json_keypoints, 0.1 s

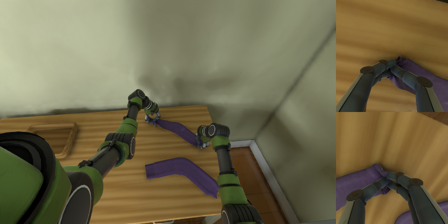R 631 22 760, 1 2 -100, -63 -78 -2, 0, tips 0 -16 142, 12 -3 143, -12 -4 144. L 699 362 760, 3 -1 -100, 52 -85 2, 0, tips 0 6 140, 12 0 145, -12 -9 142. Base. Head 21 47. Camera 109 30 1566, 64 24 -73, 36 -93 0
{"right": {"points": [629.2, 20.3, 879.8, 637.1, 29.9, 760.0, 624.5, 14.4, 759.6], "thumb": [0.0, -15.7, 142.4], "index": [11.5, -3.0, 143.3], "middle": [-11.5, -3.6, 143.9]}, "left": {"points": [696.0, 363.4, 879.9, 704.4, 353.5, 760.2, 694.0, 370.6, 759.8], "thumb": [0.0, 5.5, 139.8], "index": [11.5, 0.0, 145.2], "middle": [-11.5, -8.5, 142.1]}, "base": [0.0, 0.0, 0.000], "head": [0.364, 0.819]}

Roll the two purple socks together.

{"right": {"points": [629.6, 21.3, 880.0, 637.0, 30.3, 760.1, 624.4, 14.8, 759.8], "thumb": [0.0, 7.6, 130.5], "index": [11.5, -18.8, 133.4], "middle": [-11.5, -21.2, 133.4]}, "left": {"points": [695.2, 361.5, 880.7, 702.8, 352.3, 760.9, 692.8, 369.6, 760.6], "thumb": [0.0, -11.5, 130.4], "index": [11.5, 23.0, 132.2], "middle": [-11.5, 1.5, 138.0]}, "base": [0.0, -0.1, 0.000], "head": [0.364, 0.821]}
